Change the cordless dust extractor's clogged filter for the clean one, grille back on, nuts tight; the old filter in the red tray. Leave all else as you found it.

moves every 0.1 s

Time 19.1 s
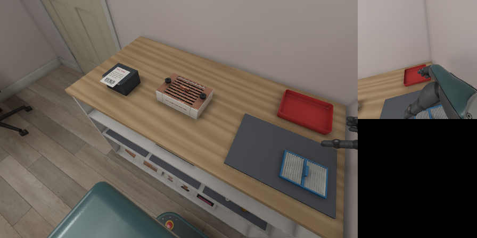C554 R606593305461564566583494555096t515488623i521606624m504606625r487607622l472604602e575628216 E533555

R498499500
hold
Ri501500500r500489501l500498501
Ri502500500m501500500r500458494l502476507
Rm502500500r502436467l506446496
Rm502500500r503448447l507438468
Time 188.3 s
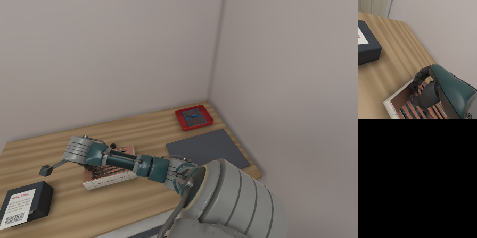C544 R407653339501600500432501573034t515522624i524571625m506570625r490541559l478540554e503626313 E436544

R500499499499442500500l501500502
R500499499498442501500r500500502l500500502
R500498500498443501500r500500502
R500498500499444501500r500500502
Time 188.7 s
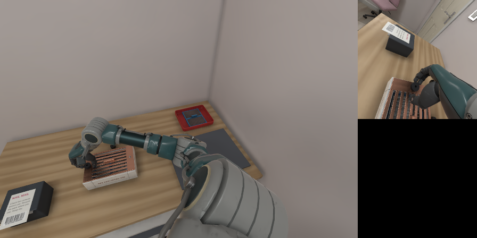C544 R407653339501600500400501493034t515522625i523571625m506571625r490540564l478539558e510615327 E436544

R500498500499444501500r500500502l501500502
R500498499499443501500r500500502
R499497498498442501500
R499498498498442500500
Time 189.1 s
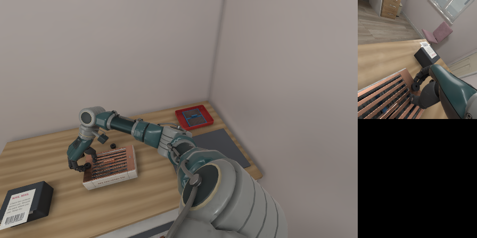C544 R406653339500600500435500424034t515522625i523571625m506571625r490540566l479539559e498607331 E436544

R499498498499442500500
R499498498500442500500
R500498498500443500500
R500497498500445500500
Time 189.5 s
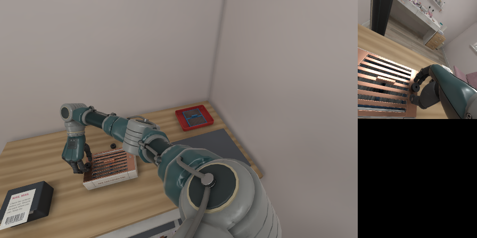C544 R406653339499600500509500400034t515522625i523571625m506571625r490540566l479539559e474595328 E436544

R501497498500463499500
R502497498500484499500
hold
hold
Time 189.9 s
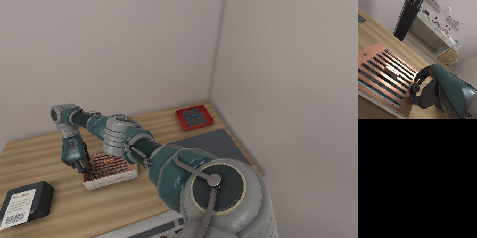C544 R406653339500600499532499405034t515522625i523571625m506571625r490540566l479539559e463589323 E436544

R501499498501500500500
hold
Rt500506500i500495500m500496500
R502499497500502500500
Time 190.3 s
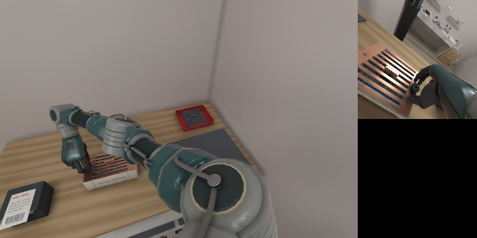C544 R406653339500600500532500405029t515525625i523569625m506569625r490540566l479539559e463589323 E436544

Rt500506500i500495500m500496500
R503499498500502500500t500505500i500495500m500495500
R502499498501502500500t500505500i500495500m501500500
R502500498501502500500t500505500i500499500m500501500
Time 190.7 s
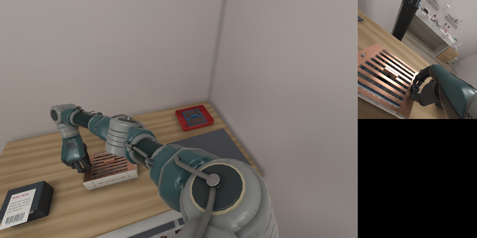C544 R406653339500600500529500404021t515530625i524565626m507567625r490540566l479539559e464590324 E436544

R502500499500504500500t500503499i500498499m500498499
R502499499500507500500t501508497i499496498m499494498r500500498l500500499
R501500498500517500500t501509497i499494498m500493498r500500497l500500497
R501500498501535500500m500493498l501500497
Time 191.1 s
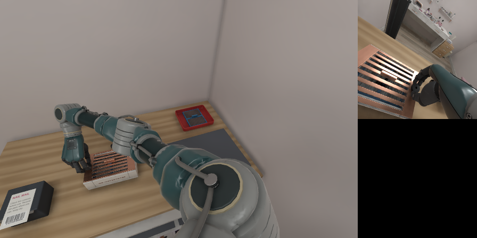C544 R406653339500600500512500401019t515531624i524564625m506566625r490540564l479539557e468592325 E436544

R501501499501550501500t501509497i499494499r500500497
R501501499501556501500t501511497m499493498r500500497l501501498
R501501500500557501500t501512496i499493498l500500498
R500501500500558500500i499492498m499492498r500500497l500500498
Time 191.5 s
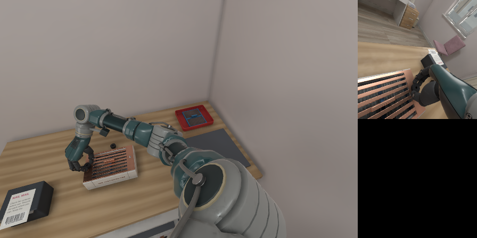C544 R406653339500600500440500420018t515532624i524564625m506566625r490540561l479540555e490605331 E436544

R500501500501557500500l500500498
R500502501501556501500r500501497l500501498
R500502500501555501500e534518491
R500501501501556501500e521525481
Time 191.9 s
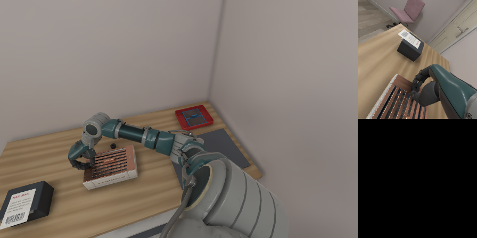C544 R406653339500600499401500485018t516531624i524563625m506565625r490541558l479540553e507613330 E436544

R500502501502557500500m500493497r500501498l500501498
R500501501502558500500
R501501501502558499500e483526465
R501501501501558499500t499514496i499494498m500494498r499501499
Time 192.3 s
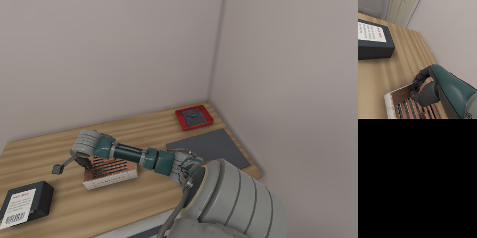C544 R406653338500600499420500560018t516531624i524563625m506564625r490542556l478541551e507623318 E436544

R501501501501558499500
R502500501502558499500
R502500500502558499500
R502500500502558499500e450494475
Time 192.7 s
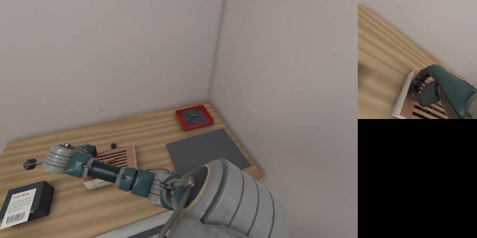C544 R406653339498600499488501599018t515530624i524562625m506564625r490542556l478541551e492629303 E436544

R502499499501549498500
R502499499501529498500
hold
hold
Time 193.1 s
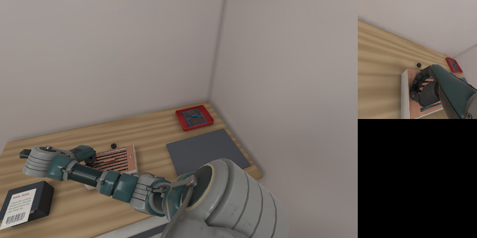C544 R406653339499600500523500597018t515530624i524562625m506564625r490542556l478541551e480626298 E436544

hold
R503499499500498499500t500509498i499497499m500497499
R502498499500497499500t500501500i500499500m500499500
R502498499500494499500t500499500i500501500m500501500
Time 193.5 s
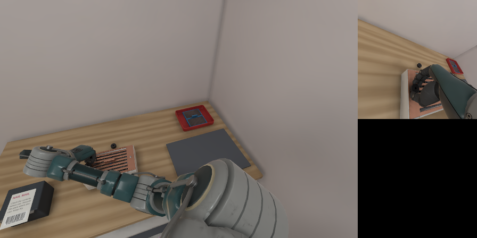C544 R406653339499600500521500598020t516529625i524563625m506565625r490542556l478541551e481626298 E436544

R502499498500489499500t499499500i500502500m500502500
R502500498500472499500t499499500i500502500m500503500
R501500499500454499500t499499499i500503500m500503500e541505526
R502500500500444500500t499495499i500506500m500505500r500499502l500499501
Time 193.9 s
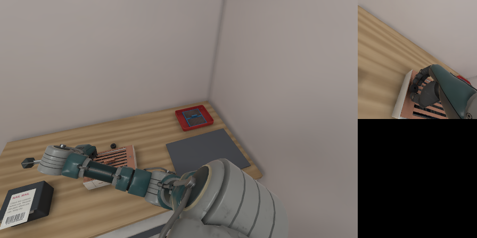C544 R407653339500600500477500597025t515526624i525566625m506568625r490542556l478541551e490628303 E436544

R501500499500441500500r500499504l500499503
R501500498499441500500i499504500r501497505l501497504
R500500498499441499500r500499506l501499506
R500500499500441500500l500500504
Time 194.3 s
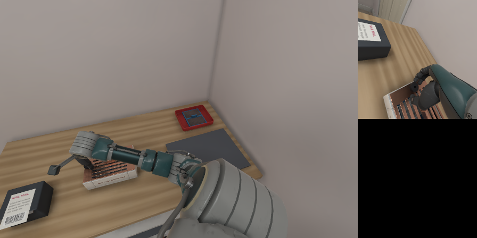C544 R407653339501600500414501550034t515522624i524571625m506571625r490540562l479539556e506624317 E436544

R500500500500441500500t500500501i500501500r500501503l501500503
R501499500499443501500r500500502l500500502
R500498500498444501500r500500502
R500499499499443501500r500500502l500500502
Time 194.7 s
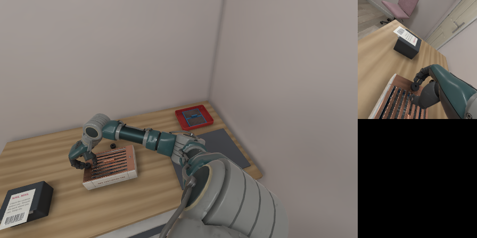C544 R407653339501600500403501475034t515522625i524571625m506571625r490540565l478539559e509613329 E436544

R500499499499442501500
R500499499499442500500
R499498499499442500500
R499497498499442500500
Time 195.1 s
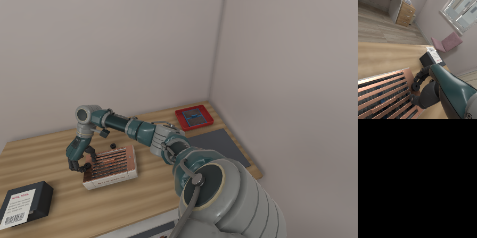C544 R406653339500600500451500413034t515522625i524572625m506571625r490541566l478539560e492605331 E436544

R500498498499442500500
R500498498500443500500
R500498498500445500500
R501497498500463499500
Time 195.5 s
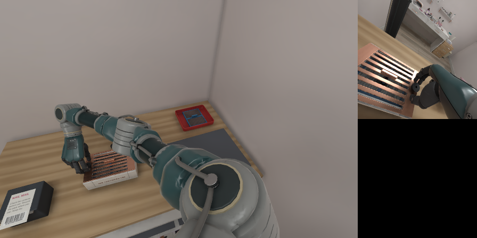C544 R406653339499600499526500403034t515522625i524572625m506571625r490541566l478539560e468592325 E436544

R502497498500484499500
hold
hold
hold
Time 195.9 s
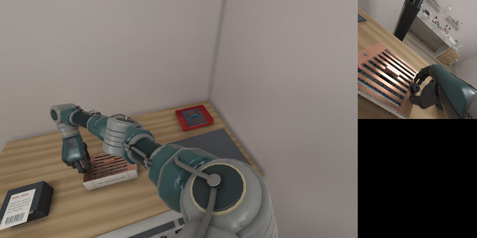C544 R406653339500600499532499405034t515522625i524572625m506571625r490541566l478539560e463589323 E436544

hold
hold
R501499497
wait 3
R501499497t500506500i500496500m500495500
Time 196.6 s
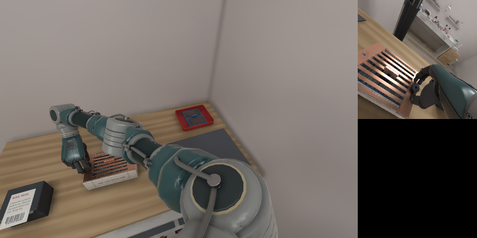C544 R406653339500600500532500405034t515522625i524572625m506571625r490541566l478539560e463589323 E436544

R501499496501502500500
Rt500506500i500496500m500495500
R502499497500502500500t500505500i500496500m500495500
R502499498500502500500t500505500i500496500m500495500
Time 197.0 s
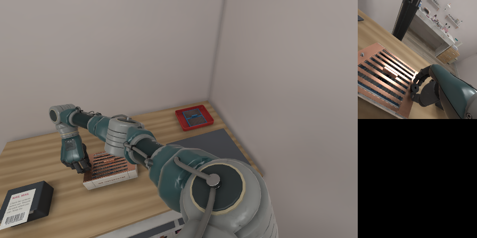C544 R406653339500600500530500405024t515528625i524567625m506566625r490541566l478539560e464590323 E436544

R502499498500503500500t500502500i500496500m500500499
R502499499500505500500t500503499i500499500m500498499
R502500499500511500500t501509497i499498499m500496498r500500499l501500498
R501501498501528500500t502514496i499496499m500493498r500500497l501500497
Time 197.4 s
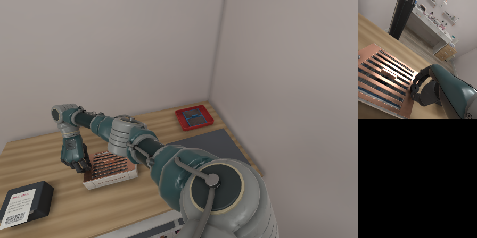C544 R406653339500600500522500402020t514530625i524566625m506565625r490541566l479539560e466591325 E436544

R502501498501545500500t502511497m500494498
R503501498500555501500i499495499r500500497l501500497
R502501498500557501500t503512497r500500497e561530512
R502501498500557500500t504513496i499494498m500494498l501500498
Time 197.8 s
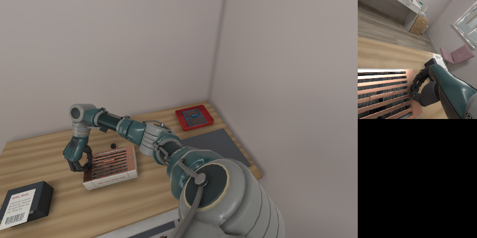C544 R406653339500600500454500411019t513531624i523565625m506564625r490540562l479539556e488604330 E436544

R501501498500557500500t504514496r500500497l500500498
R501501498501557501500l500500498
R501501498501556501500r500500497l500500498e538518493
R500501498501555501500t504513496i499493498r500501497l500501498e524526481
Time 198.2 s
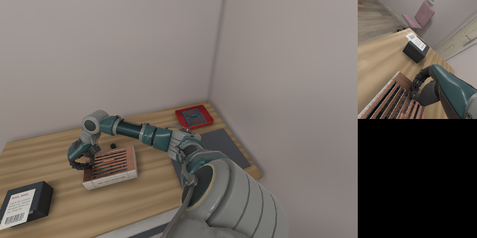C544 R406653339501600500405501469018t514532624i524566625m507564625r490540559l479539554e507611330 E436544

R500502498501556500500
R500501498501557500500e500530469
R500501498501558500500
R499501498501558500500r499501499l500501499
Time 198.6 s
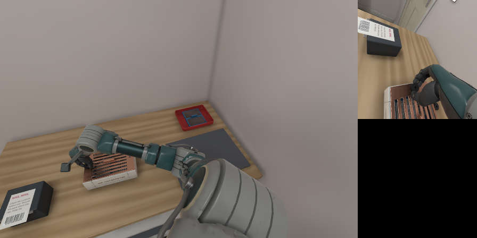C544 R406653339500600499407501536018t515531624i524565625m507563625r490541557l479540552e508622319 E436544

R499500498501558500500
R499500498501558500500
R499500498502557500500r500501499l500501499
R499499498502557499500e451497472
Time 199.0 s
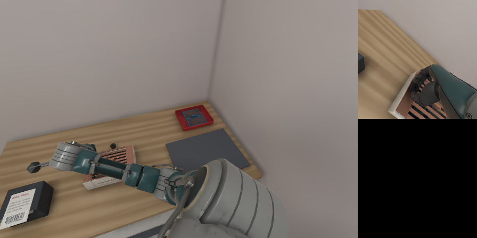C544 R406653339499600499470501595018t514530624i524564625m507563625r490542556l478541551e493629305 E436544

R499499498501555499500
R500499498501538499500
hold
R500499498
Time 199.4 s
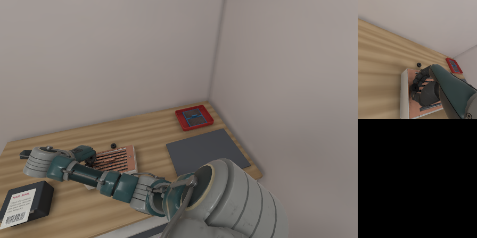C544 R407653339500600500522500597018t514531624i524565625m507563625r490543556l478542551e480626298 E436544

hold
Rt503512497i499495499m499496499
Rt501504499i500498499m500498499
R500498498500498500500t500499500i500501500m500501500
R500498499500495500500t500498500
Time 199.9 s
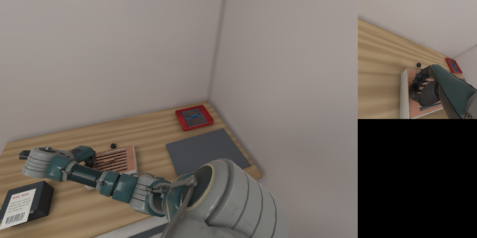C544 R406653338500600500522500598019t514530624i524565625m506564625r490543556l478542551e480626298 E436544

R500498499500490500500t500498500i500501500m500502500
R500499499500474500500t500498500i500502500m500502500e524504516
R501500499500456500500t500495500i500505500m500506500r500500501l500500501
R502500500500445500500t501495500i500505500m500506500r500500503l500498504
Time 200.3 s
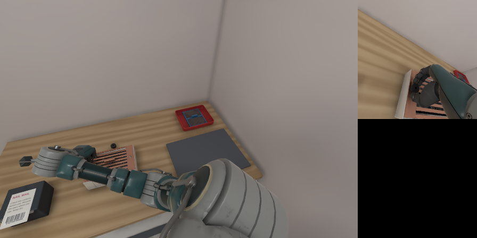C544 R406653339500600500487500599026t514527624i524568625m506567625r490542556l478542551e489628303 E436544

R502500500499443500500i500503500r500499504l501497504
R501500500499443500500t501498500m500502500r500498507l500499504e544487537
R501499500499443500500r500499504l501500502
R501499500499442501500t500499500r500500504l500500502
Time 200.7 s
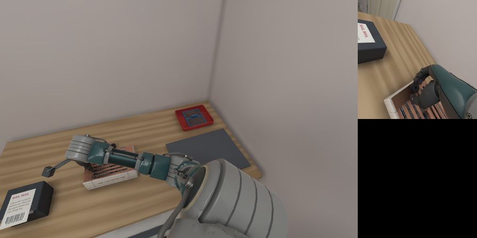C544 R406653338501600500426501567034t515523624i524571625m506572625r490541562l478540555e506624317 E436544

R501499500499442501500r500500502
R500499501499444501500r500499503l500500502
R500498501499445500500r500500502
R500498500498444500500r500500502l501500502
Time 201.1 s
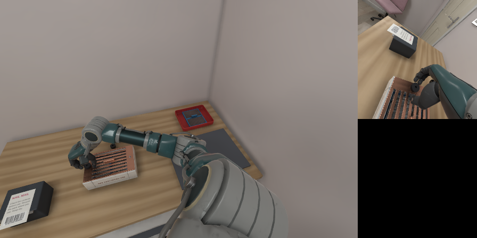C544 R406653338501600501401501485034t515523624i524571625m506572625r490540565l478540557e509613329 E436544

R500498500498443500500
R499498499498443501500
R499498499499443501500l500500501
R499498498499442500500
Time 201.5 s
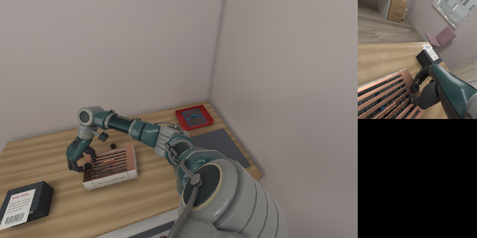C544 R406653339500600500433500425034t515523624i524571625m506572625r490541566l479539559e493605331 E436544

R500498498499442500500
R500498498500443500500
R500498498500444500500
R501497499500461499500
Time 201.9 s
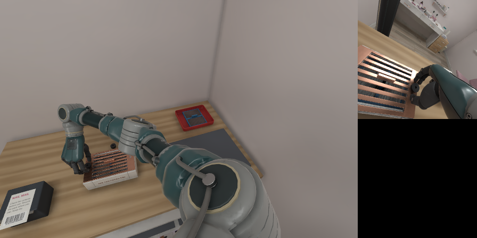C544 R406654339499600500507500400034t515523624i524571625m506572625r490541566l478539559e468592325 E436544

R502497498501482499500
R504499499
hold
hold
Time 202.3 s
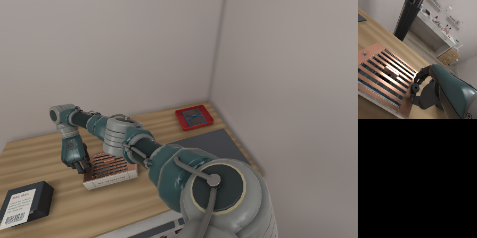C544 R406653339500600500532500405034t515523624i524571625m506572625r490541566l478539559e463589323 E436544

R500499497500500500500
Rt500504500i500497500m500496500
R502499498500501500500i500496500m500495500
R503499498500503500500t500504500m500495500
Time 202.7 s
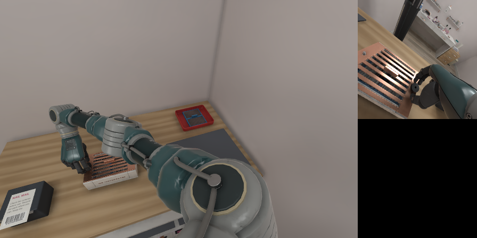C544 R406653339500600500532500405031t515524624i524570625m506570625r490541566l478539559e463589323 E436544

Rt500503500i500496500m500495500
R502499498500502500500t500503500i500496500m500495500
Rt500503500i500496500m500499500
R502500498501503500500t500503500i500496500m500501499
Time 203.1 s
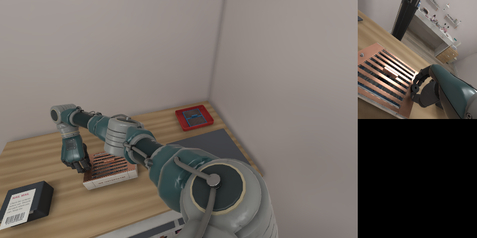C544 R406653339500600499529499404023t515528624i524565625m506566626r490541566l478539559e464589323 E436544

R502500499501507500500t500501500i500501500
R502500499500516500500t500505499i499498500m500494499r500500499
R501500498500533500500t501511497i499495498m500491498r500500497l500500497
R502501498501548500500t501512496i499493498l501500497
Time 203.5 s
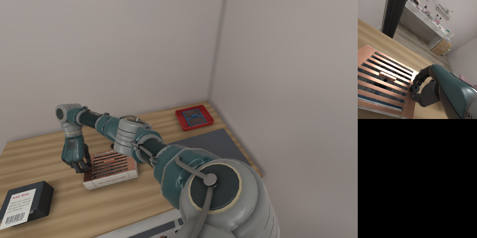C544 R406653339501600500506500400020t515530624i524564625m507565625r490541565l478539559e472594327 E436544

R502501499501555501500t501514496i499493498m499491497r500500497
R501501499501557501500t502515495i499493498m499490496r500500497l501501498
R501501500500557501500t502517495i499492498m499489496r500500497l501500498
R501501500500556500500r500500497l500500498e552518503
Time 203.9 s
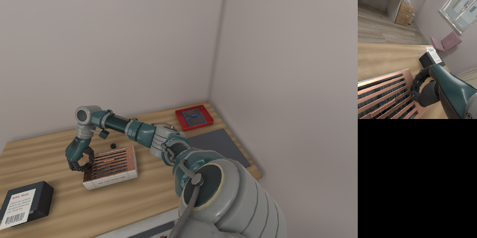C544 R406653339500600500434500425018t516531624i524564625m506565625r490540562l479540555e495607331 E436544

R501501500501555500500r500500497l500500498
R500501500501555500500l500500498e536514495
R500501500501554501500r500501497l500501498e523525481
R500501500501554501500
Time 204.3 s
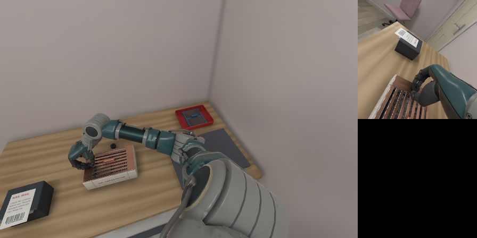C544 R406653339501600499402500482018t516531624i524564625m506565625r490540559l479540553e509614328 E436544

R500501500502556500500e498530469
R500501500502553500500r499501499l500501499
R501500500501539500500
R501500501501523500500
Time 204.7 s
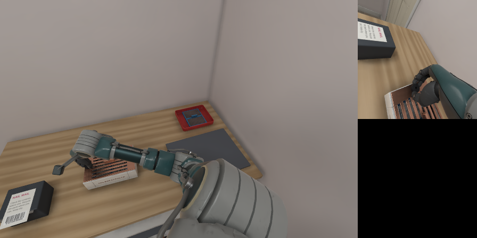C544 R406653338499600499417500555017t512531624i525562625m506565625r490542557l478541552e507624317 E436544

R501500501501515499500t506517494r500501499
R501500501501513499500
R501500501501513499500
R501500501501513499500
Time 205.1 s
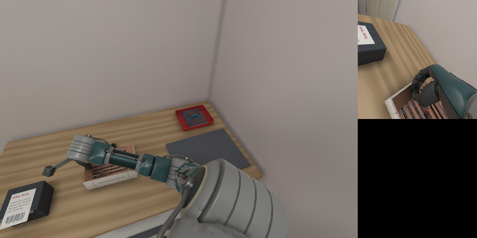C544 R406653338499600499429500570017t512531623i525562625m506564625r490542556l478542551e504626314 E436544

R501499499500497500500
Rt508517495i497494498
R501499498500495500500
hold
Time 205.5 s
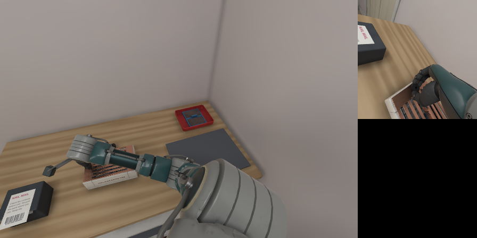C544 R406653338499600499427500568017t513532623i525563625m505565625r490542556l478542551e505626314 E436544

hold
R500499499500513500500
R500499499500526500500
R500499500501533499500
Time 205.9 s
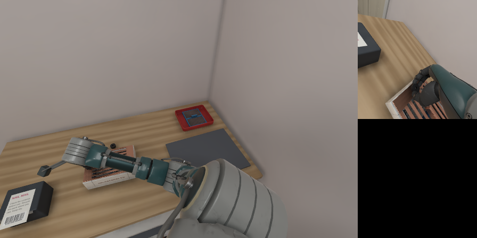C544 R406653338499600499435500576017t512532623i524563625m505565625r490542556l478542551e501627310 E436544

R500499500501532499500t509516494i498492497m500489495
R501499499500488500500
hold
Ri498494498
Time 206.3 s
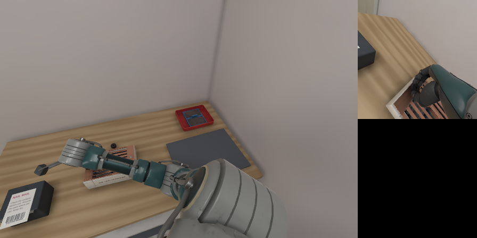C544 R406653339499600500440500580017t517532623i525564625m505564625r490542556l478542551e501628310 E436544

hold
R499499497t503516495i497491498
R500499497500505501500
R500499498500515501500
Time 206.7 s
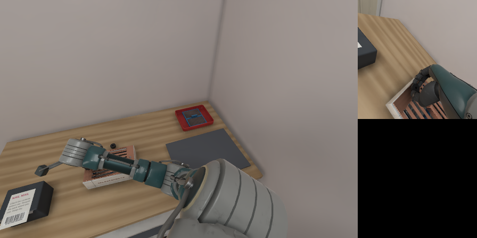C544 R406653338499600500441500581017t516532623i524563625m505565625r490542556l478542551e501628309 E436544

R500499499500522500500
R500499499501525499500e479500489
R501499499501522499500
R501499499500498500500t510517495i498494498m500488495
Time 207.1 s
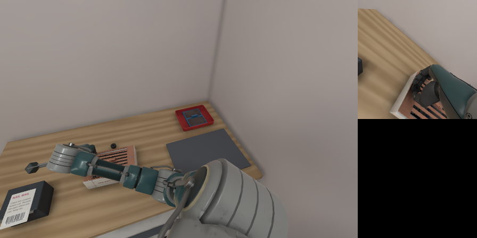C544 R406653339499600500468500595017t510532623i524562625m505566625r490542556l478542551e494629305 E436544

hold
hold
hold
hold
